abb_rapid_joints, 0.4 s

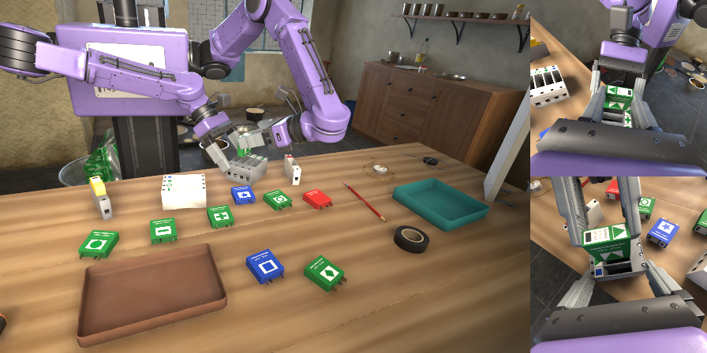R joints 100 -11 77 95 39 64 56, 383 268 40, 43 52 -74, 77 -64 0, 89. L joints 134 20 -13 85 72 -134 72, 407 297 103, -59 -70 -42, -77 64 0, 44. Torso joints 624. Camera 1096 146 382, -85 25 -47, 24 97 7
T_ROB_R: MoveAbsJ [99.8,-11.4,77.0,95.2,39.4,63.8,55.8], vmax, fine, tool0;
T_ROB_R: g_MoveTo 89.5;
T_ROB_L: MoveAbsJ [133.6,20.3,-12.7,85.1,72.1,-133.5,71.7], vmax, fine, tool0;
T_ROB_L: g_MoveTo 44.1;
Set_torso [623.7];

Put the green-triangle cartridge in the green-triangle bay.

T_ROB_R: g_MoveTo 78.0;
T_ROB_L: MoveAbsJ [130.4,20.8,-12.1,83.8,71.6,-132.4,69.8], vmax, fine, tool0;
T_ROB_L: g_MoveTo 30.0;
